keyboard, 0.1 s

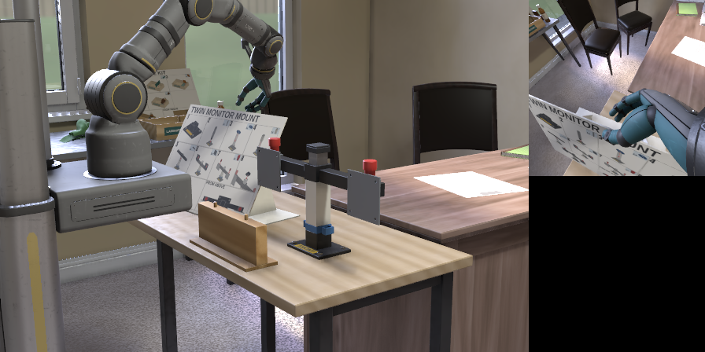R -58 234 1937, -70 68 21, 66 50 56, 24, tips 13 21 104, 20 58 106, 5 57 105. Base. Camera 514, 0 22 98, 100 2 0

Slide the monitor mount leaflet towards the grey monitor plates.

> a6 f7 w2
